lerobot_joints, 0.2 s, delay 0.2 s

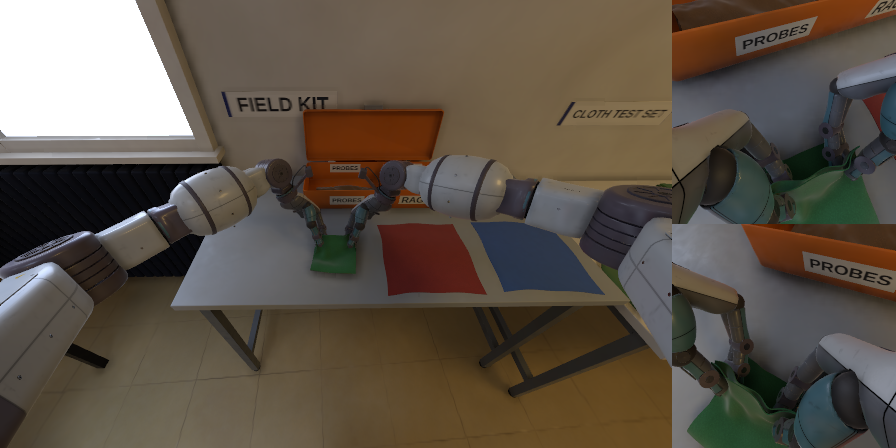R joints 98 36 -94 83 104 -63 44, 698 -46 864, -68 38 -63, 72 22 -66, 0, tips 22 52 151, 30 69 154, 6 66 152. L joints 83 34 -70 81 90 -77 45, 704 51 863, -69 -37 -62, -71 22 67, 0, tips 22 -51 152, 31 -69 154, 6 -66 152. Torso joints 483. Base. Head 0 45. Camera 196 0 1448, 71 0 -71, 0 -100 0
{"right_j1.pos": 97.9, "right_j2.pos": 36.5, "right_j3.pos": -93.9, "right_j4.pos": 82.8, "right_j5.pos": 104.1, "right_j6.pos": -63.1, "right_j7.pos": 44.3, "right_grip.pos": 0, "right_thumb_x.pos": 21.9, "right_thumb_y.pos": 51.9, "right_thumb_z.pos": 151.3, "right_index_x.pos": 30.1, "right_index_y.pos": 69.5, "right_index_z.pos": 153.8, "right_middle_x.pos": 6.4, "right_middle_y.pos": 65.8, "right_middle_z.pos": 152.4, "left_j1.pos": 83.4, "left_j2.pos": 34.2, "left_j3.pos": -70.2, "left_j4.pos": 81.0, "left_j5.pos": 89.9, "left_j6.pos": -77.2, "left_j7.pos": 44.6, "left_grip.pos": 0, "left_thumb_x.pos": 21.8, "left_thumb_y.pos": -51.1, "left_thumb_z.pos": 151.8, "left_index_x.pos": 30.6, "left_index_y.pos": -68.7, "left_index_z.pos": 154.2, "left_middle_x.pos": 6.2, "left_middle_y.pos": -65.9, "left_middle_z.pos": 152.0, "t1.pos": 482.6, "forward.pos": 0.0, "left.pos": 0.0, "turn_left.pos": 0.0, "pan.pos": 0.1, "tilt.pos": 45.1}

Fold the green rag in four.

{"right_j1.pos": 98.0, "right_j2.pos": 36.6, "right_j3.pos": -93.9, "right_j4.pos": 82.9, "right_j5.pos": 104.1, "right_j6.pos": -63.2, "right_j7.pos": 44.3, "right_grip.pos": 6, "right_thumb_x.pos": 21.8, "right_thumb_y.pos": 42.9, "right_thumb_z.pos": 153.0, "right_index_x.pos": 29.8, "right_index_y.pos": 73.2, "right_index_z.pos": 154.6, "right_middle_x.pos": 5.4, "right_middle_y.pos": 74.0, "right_middle_z.pos": 154.5, "left_j1.pos": 83.5, "left_j2.pos": 34.2, "left_j3.pos": -70.2, "left_j4.pos": 81.0, "left_j5.pos": 89.9, "left_j6.pos": -77.2, "left_j7.pos": 44.6, "left_grip.pos": 5, "left_thumb_x.pos": 21.8, "left_thumb_y.pos": -43.4, "left_thumb_z.pos": 152.9, "left_index_x.pos": 29.6, "left_index_y.pos": -72.8, "left_index_z.pos": 154.3, "left_middle_x.pos": 6.1, "left_middle_y.pos": -74.0, "left_middle_z.pos": 154.1, "t1.pos": 482.6, "forward.pos": -0.1, "left.pos": 0.0, "turn_left.pos": 0.0, "pan.pos": 0.1, "tilt.pos": 45.0}
